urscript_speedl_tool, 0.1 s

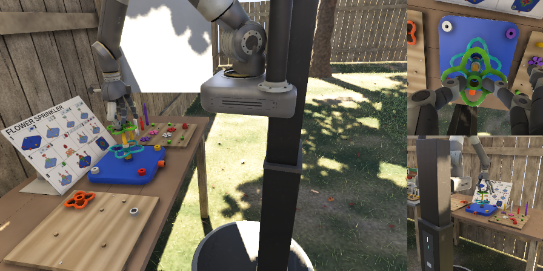R -356 366 919, -1 100 -2, 8 2 100, 26, tips 0 -27 175, 30 99 175, 0 22 177, -30 95 176. Base. Camera 559, -2 43 90, 100 5 0

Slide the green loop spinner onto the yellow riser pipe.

speedl(in_tool([-0.007, 0.001, 0.064, 0.01, -0.04, -0.01]), a=5)
rq_move(236)
set_thumb([0.000, 0.000, 0.000])
set_index([0.000, 0.000, 0.000])
set_middle([0.000, 0.000, 0.000])
set_ring([0.000, 0.000, 0.000])
set_base([0.000, 0.000, 0.00])
